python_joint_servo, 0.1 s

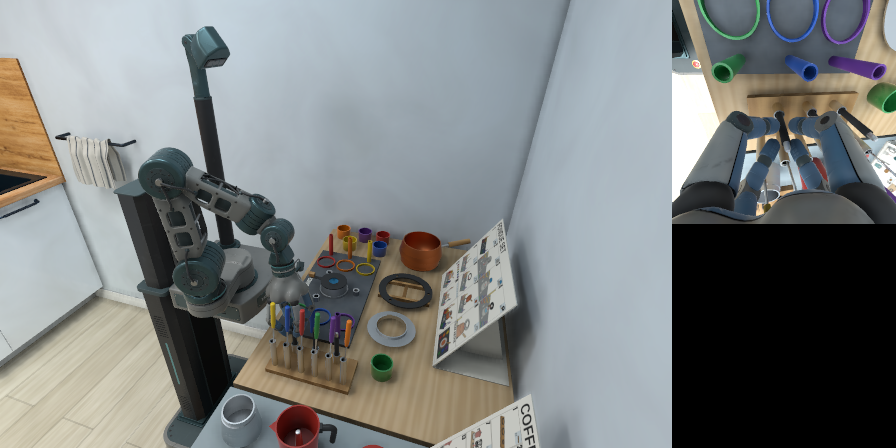R joints 80 -102 -14 145 17 42 54, 336 -152 954, 17 -17 -97, 69 -68 24, 24, tips 0 -21 158, 22 0 158, 0 21 158, -21 0 158. Torso joints 592. Base. Camera 656 -794 1671, -26 83 -49, 95 30 0
arm.servo_j([1.403, -1.782, -0.236, 2.527, 0.305, 0.729, 0.937])
arm.gripper.move(0.024)
arm.move_thumb(0.000, -0.021, 0.158)
arm.move_index(0.022, 0.000, 0.158)
arm.move_middle(0.000, 0.021, 0.158)
arm.move_ring(-0.021, 0.000, 0.158)
torso.move(0.592)
base.move(0.000, 0.000, 0.000)

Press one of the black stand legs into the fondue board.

arm.servo_j([1.404, -1.781, -0.237, 2.527, 0.303, 0.729, 0.936])
arm.gripper.move(0.015)
arm.move_thumb(0.000, -0.016, 0.158)
arm.move_index(0.016, 0.000, 0.158)
arm.move_middle(0.000, 0.016, 0.158)
arm.move_ring(-0.016, 0.000, 0.158)
